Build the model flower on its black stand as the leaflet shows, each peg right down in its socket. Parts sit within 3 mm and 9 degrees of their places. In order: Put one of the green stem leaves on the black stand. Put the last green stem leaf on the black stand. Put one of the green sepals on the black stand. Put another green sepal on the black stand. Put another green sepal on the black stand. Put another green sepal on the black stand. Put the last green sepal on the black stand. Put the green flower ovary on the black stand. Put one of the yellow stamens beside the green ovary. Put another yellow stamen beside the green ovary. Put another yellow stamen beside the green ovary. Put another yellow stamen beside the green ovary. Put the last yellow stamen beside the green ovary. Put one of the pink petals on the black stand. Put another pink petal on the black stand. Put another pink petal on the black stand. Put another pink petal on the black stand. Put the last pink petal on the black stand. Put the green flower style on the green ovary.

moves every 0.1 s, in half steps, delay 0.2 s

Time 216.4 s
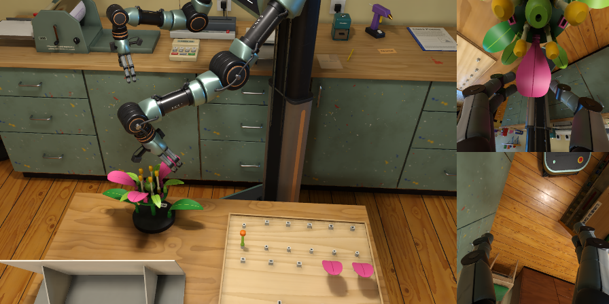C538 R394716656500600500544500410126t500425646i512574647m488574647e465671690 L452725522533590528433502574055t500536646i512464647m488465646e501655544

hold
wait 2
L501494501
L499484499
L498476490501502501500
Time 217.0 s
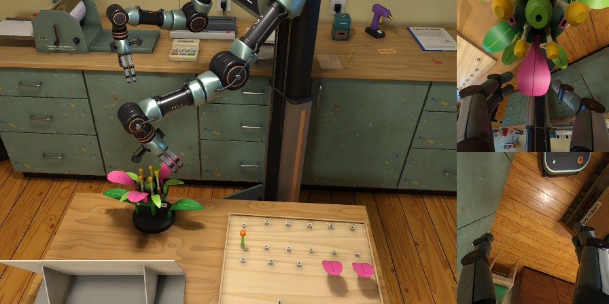C538 R394716656500600500544500410126t500425646i512574647m488574647e465671690 L452725522533590528433502574064t500541646i512460647m488460646e501655544

L511476472504510507500
L533484451507524513500
L564496431509540520500
L585506418509552525500
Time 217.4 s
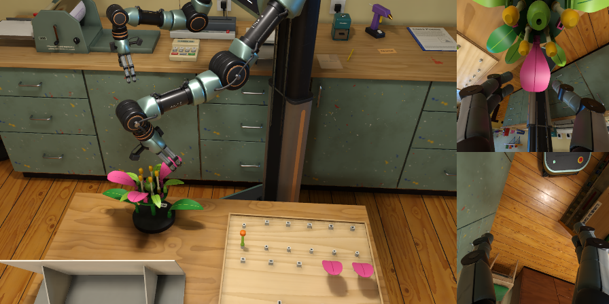C538 R394716656500600500544500410126t500425646i512574647m488574647e465671690 L453721518532591528437499578064t500541646i512460647m488460646e503655541

L603516417507558527500
L609524422505560524500
L612532431502560518500
L614536435500560517500
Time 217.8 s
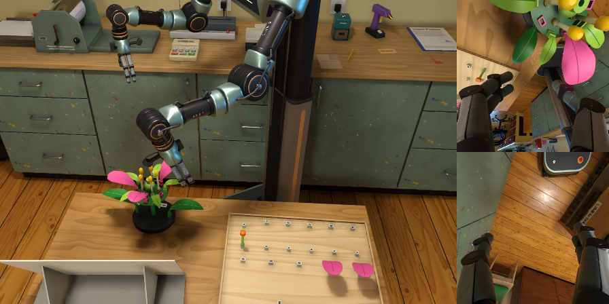C538 R394716656500600500544500410126t500425646i512574647m488574647e465671690 L470723501525594522471486595064t500541646i512460647m488460646e524663534

L609536439497558517500
L612536439495558514500
L614530440495560511500
L617526440495562511500
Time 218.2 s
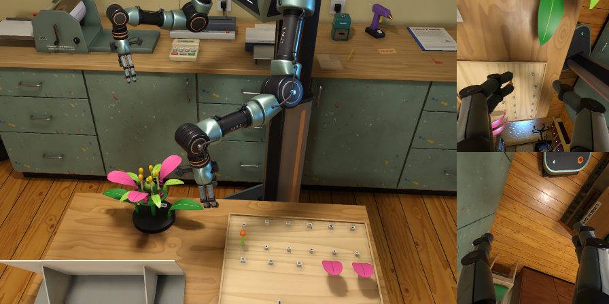C538 R394716656500600500544500410126t500425646i512574647m488574647e465671690 L494731487520597511516486598064t500541646i512460647m488460646e548664528

L617524440493564510500
L618524439490566507500
L615522442489564506500
L617522443490562504500
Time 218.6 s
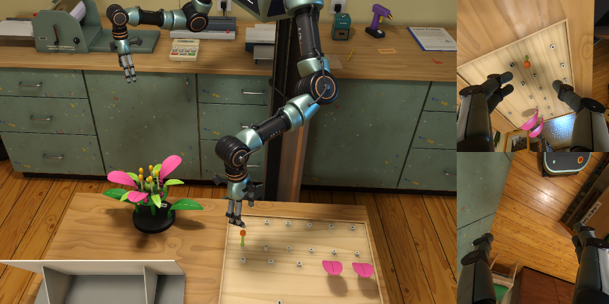C538 R394716656500600500544500410126t500425646i512574647m488574647e465671690 L515737475516599500553491584064t500541646i512460647m488460646e566659524

L619524443489562503500
L615522447486560503500
L620520449483560500500
L618516450482560499500
